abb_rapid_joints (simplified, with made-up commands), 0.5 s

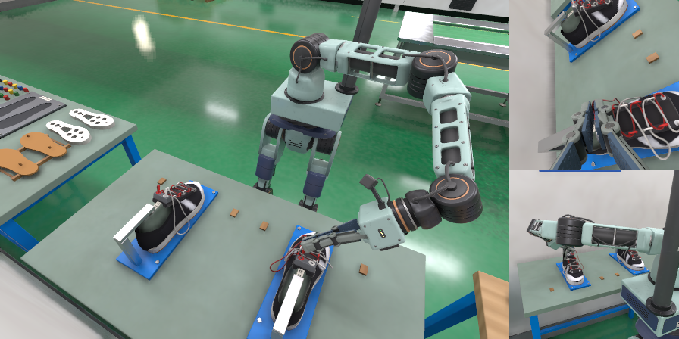R joints -75 81 -73 72 22 68 125, 580 205 186, 31 -71 -63, -89 1 -46, 5. Torso joints 432. Base. Camera 892 206 698, -64 -30 -71, -44 90 2
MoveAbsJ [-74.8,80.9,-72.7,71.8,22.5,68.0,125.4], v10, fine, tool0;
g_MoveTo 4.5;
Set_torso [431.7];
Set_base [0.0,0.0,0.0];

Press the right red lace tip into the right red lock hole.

MoveAbsJ [-73.8,81.8,-72.2,70.6,22.7,67.9,126.0], v20, fine, tool0;
g_MoveTo 0.0;
